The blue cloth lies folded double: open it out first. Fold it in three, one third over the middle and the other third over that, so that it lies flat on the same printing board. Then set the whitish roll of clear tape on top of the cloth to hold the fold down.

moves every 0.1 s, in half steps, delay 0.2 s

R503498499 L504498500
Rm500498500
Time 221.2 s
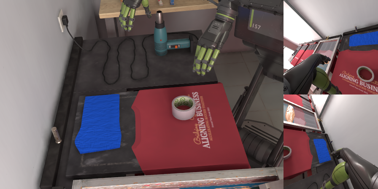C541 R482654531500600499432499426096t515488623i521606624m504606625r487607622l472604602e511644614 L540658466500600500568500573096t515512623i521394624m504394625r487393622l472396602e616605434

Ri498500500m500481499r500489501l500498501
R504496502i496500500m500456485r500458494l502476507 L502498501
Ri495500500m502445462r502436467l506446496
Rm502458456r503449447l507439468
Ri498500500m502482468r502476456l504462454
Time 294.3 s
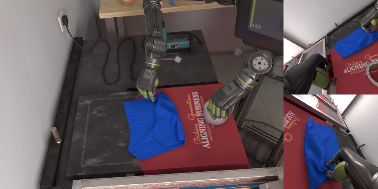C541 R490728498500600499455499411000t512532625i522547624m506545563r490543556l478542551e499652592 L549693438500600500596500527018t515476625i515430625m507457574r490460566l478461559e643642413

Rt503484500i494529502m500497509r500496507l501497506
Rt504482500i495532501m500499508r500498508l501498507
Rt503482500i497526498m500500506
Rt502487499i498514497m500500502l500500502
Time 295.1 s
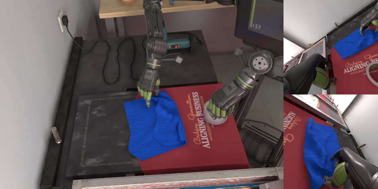C541 R491728498500600499455499411037t516510623i515581625m506544574r490540565l479539559e499652592 L549693438500600500596500527018t515476625i515430625m507457574r490460566l478461559e643642413

Rt500500501
Rt499501501
Rt499502501
Rt499502501
Rt499503501
R500496500
R500492500t499503500
R498484499t499504500
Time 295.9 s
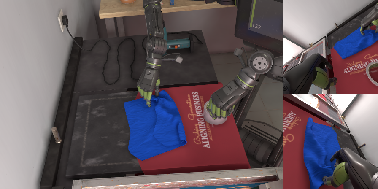C541 R491728498500600499455499411036t516511625i515579625m506544574r490540566l479539560e499652592 L549693438500600500596500527018t515476625i515430625m507457574r490460566l478461559e643642413

R494470499
R489458499
R484464497500512500500t500500499
R479476497500526500500
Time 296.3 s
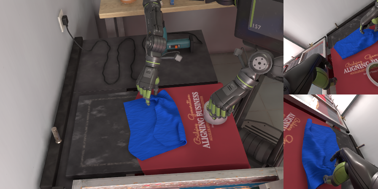C541 R490725498500600499455499411032t515514625i515579625m506544574r490540566l479539560e499651593 L549693438500600500596500527018t515476625i515430625m507457574r490460566l478461559e643642413

R478484496502532501500
R475488497503532499500
R475490497501532498500e492492479
R475492497502532501500e492492479
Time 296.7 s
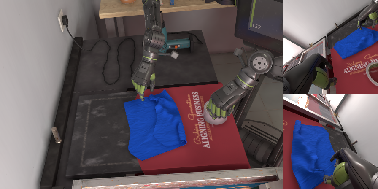C541 R484719497501600500439500421032t515514624i515579625m506544574r490540566l479539560e499650592 L549693438500600500596500527018t515476625i515430625m507457574r490460566l478461559e643642413

R475494497502532501500
R473498496503532499500
R472500498503532499500
R470502497502532501500
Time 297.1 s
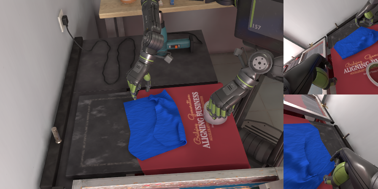C541 R479718497501600500423501436032t515514624i514579625m506544574r490540566l479539560e497649588 L549692438500600500596500527018t515476625i515430625m507457574r490460566l478461559e643642413

R470504497502532501500
R473506496501532498500
R473508496501532498500
R475508497502530501500
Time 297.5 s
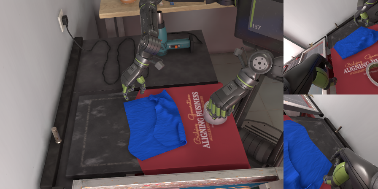C541 R471719496503600501409503459032t515514624i514579625m506544574r490540566l479539560e496650581 L549693438500600500596500527018t515476625i515430625m507457574r490460566l478461559e643642413

R485502500502518501500
R496498500
hold
hold
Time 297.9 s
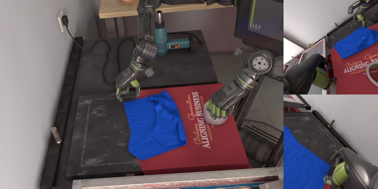C541 R467721496504600501403504476032t515514624i514579625m506544574r490540566l479539560e495651577 L549693438500600500596500527018t515476625i515430625m507457574r490460566l478461559e643642413

L477512503498500504500
L447528506499498506500
L424540511498498508500
L411546512498500510500
